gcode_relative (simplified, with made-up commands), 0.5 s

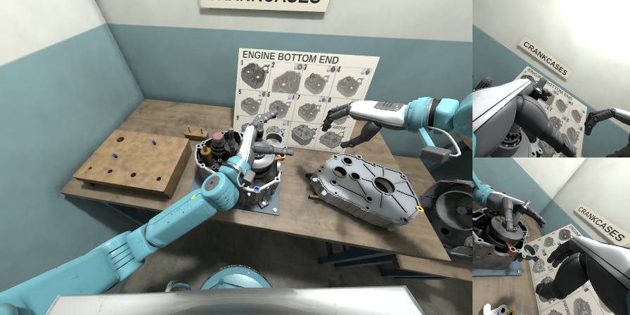R 473 -277 223, 22 19 -96, 74 60 29, 48, tips 15 15 125, 21 78 125, 4 78 126. L 482 -128 226, 30 -95 -4, -91 -27 -32, 96, tips 16 13 123, 24 -107 124, 6 -107 126. Base. Camera 173 -1 521, 61 -1 -79, -2 -100 0

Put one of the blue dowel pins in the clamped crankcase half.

T2 G91 G1 X-1.2 Y16.5 Z14.9
T2 M100 (thumb) -1.2 0.1 -0.4
